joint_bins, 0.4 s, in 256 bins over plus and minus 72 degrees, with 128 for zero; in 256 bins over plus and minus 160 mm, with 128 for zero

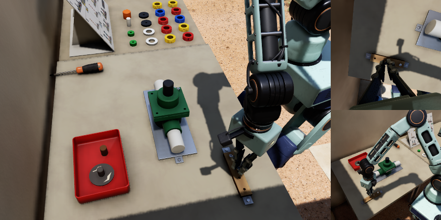R joints 8 41 52 117 -47 46 56, 382 237 68, -1 -1 -100, 30 -95 0, 9. Torso joints 346. Base. Camera 726 516 717, -27 -62 -74, -92 40 1

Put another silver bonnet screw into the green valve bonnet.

152 125 134 126 132 134 105 0 129 128 128 128
